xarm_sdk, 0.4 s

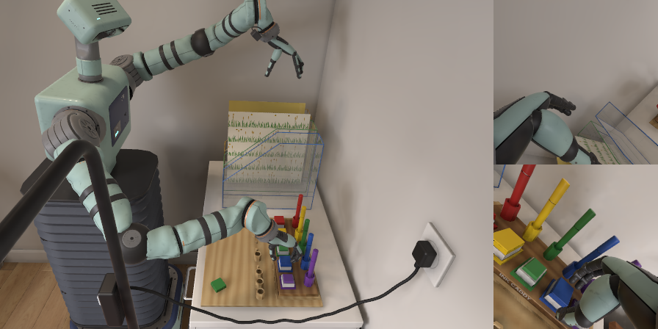R 604 -319 69, 4 1 -100, 100 -6 4, 39, tips 13 14 104, 20 65 106, 6 65 105. L 602 36 489, 0 0 -100, -100 0 0, 81, tips 13 10 103, 18 -89 104, 3 -90 105. Camera 444 -965 799, 5 84 -54, 100 -3 5
right.set_servo_cartesian([604.2, -318.7, 69.3, 177.5, -0.7, 86.8])
right.set_gripper_position(407)
right.move_thumb(12.8, 14.0, 104.3)
right.move_index(20.3, 65.0, 105.5)
right.move_middle(5.7, 65.3, 105.2)
left.set_servo_cartesian([601.7, 35.9, 489.3, 180.0, 0.1, -90.0])
left.set_gripper_position(850)
left.move_thumb(12.7, 10.3, 103.3)
left.move_index(17.8, -89.1, 104.3)
left.move_middle(3.4, -89.5, 105.2)

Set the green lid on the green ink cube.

right.set_servo_cartesian([529.1, -341.6, 70.3, 177.7, -0.4, 65.7])
right.set_gripper_position(439)
right.move_thumb(12.8, 12.0, 104.3)
right.move_index(20.3, 66.7, 105.5)
right.move_middle(5.6, 66.8, 105.1)
left.set_servo_cartesian([600.9, 35.8, 489.6, 180.0, 0.1, -90.0])
